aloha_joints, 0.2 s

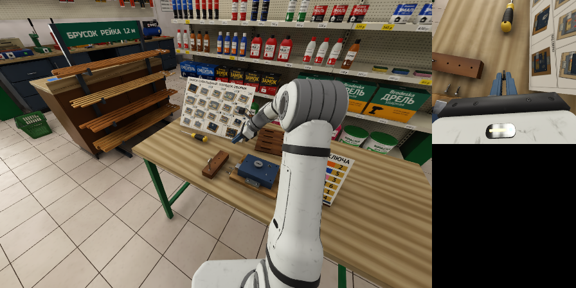R joints 10 29 97 44 57 -107, 643 34 61, 19 56 -80, 95 -31 0, 8. Torso joints 342. Base. Camera 9 147 563, 77 -2 -64, -3 -100 0
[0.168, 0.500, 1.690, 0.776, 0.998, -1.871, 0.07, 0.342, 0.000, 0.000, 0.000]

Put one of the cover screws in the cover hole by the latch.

[0.118, 0.432, 1.702, 0.566, 0.973, -1.711, 0.00, 0.342, 0.000, 0.000, 0.000]
